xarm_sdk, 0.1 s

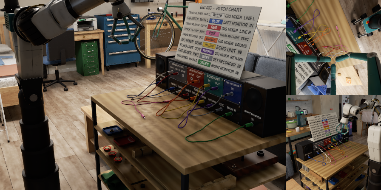R 459 -78 313, 31 4 -95, -49 86 -13, 16, tips 0 -15 168, 12 7 168, -12 7 168. Base. Camera -212 -1421 569, 45 84 -31, 88 -48 -2
arm.set_servo_cartesian([458.9, -78.2, 313.0, -172.5, 16.6, -148.0])
arm.set_gripper_position(77)
arm.move_thumb(0.0, -14.7, 167.6)
arm.move_index(12.3, 6.9, 167.6)
arm.move_middle(-12.3, 7.0, 167.9)
base.move(0.0, 0.0, 0.0)

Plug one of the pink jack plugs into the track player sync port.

arm.set_servo_cartesian([505.7, -73.4, 256.9, -172.6, 17.1, -151.6])
arm.set_gripper_position(78)
arm.move_index(12.1, 6.8, 167.3)
arm.move_middle(-12.4, 7.0, 167.9)
base.move(0.1, -0.1, 0.0)
